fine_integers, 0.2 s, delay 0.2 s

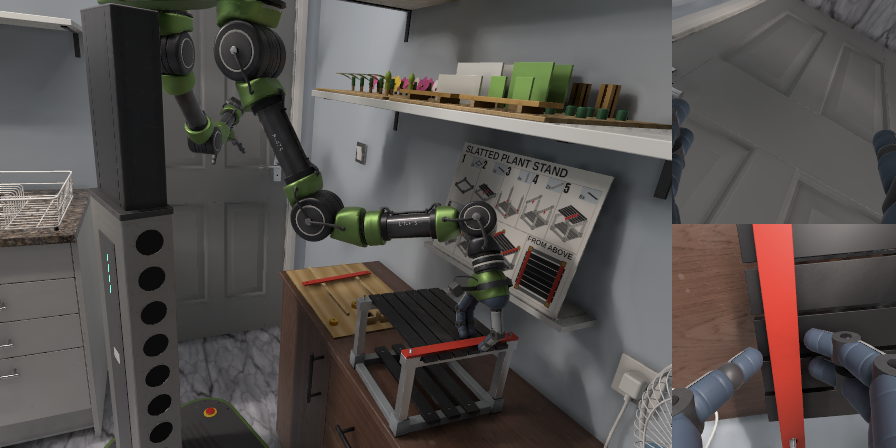R 300 -738 1003, -1 3 -100, 37 93 3, 31, tips 0 -24 145, 12 23 147, -12 25 146. L 531 685 1111, 33 34 -88, -94 6 -33, 126, tips 0 75 145, 12 -74 147, -12 -74 147. Base. Camera -440 -1066 1471, 66 68 -32, 73 -67 8
30006,-73782,100296,-5947,-30675,-486,3116,0,-2429,14549,1152,2272,14658,-1151,2521,14618,53144,68504,111096,-18663,18696,109,12610,0,7519,14543,1152,-7410,14652,-1151,-7410,14652,0,0,0

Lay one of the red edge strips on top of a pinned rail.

30217,-73289,101922,-5943,-30673,-470,2959,0,-2221,14552,1152,2239,14662,-1151,2397,14687,53148,68484,111105,-18660,18691,108,12610,0,7519,14543,1152,-7410,14652,-1151,-7410,14652,-5,-3,2
